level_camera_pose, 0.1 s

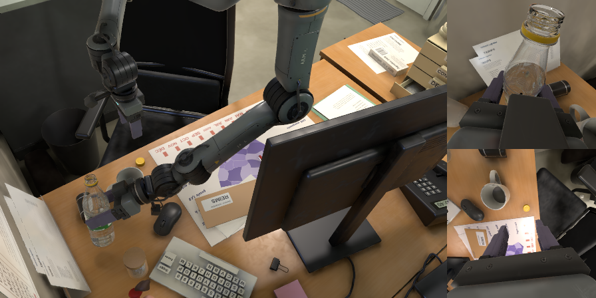R -212 818 706, 0 100 0, -59 0 81, 58. L -275 877 456, -89 37 -27, -15 33 93, 66. Base. Camera 1765, 5 79 61, 100 -7 0
R447705427500600500441500581058 L431719364411537473485533593066 B500500500

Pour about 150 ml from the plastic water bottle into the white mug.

R447704426500600500441500581058 L433719366410538478496543590056
